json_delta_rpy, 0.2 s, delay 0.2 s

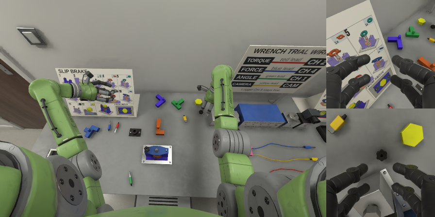R 557 -244 92, -1 -1 -100, 89 -45 0, 38, tips 19 -27 147, 18 27 147, -18 27 147, -18 -26 147. L 535 283 237, 54 -55 -64, -71 -71 0, 33, tips 19 24 146, 18 -24 147, -18 -24 147, -18 24 147. Base. Head 2 57. Camera 103 3 755, 55 2 -84, 4 -100 0

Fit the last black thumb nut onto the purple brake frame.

{"right": {"position": {"x": -0.9, "y": -1.1, "z": -6.2}}}
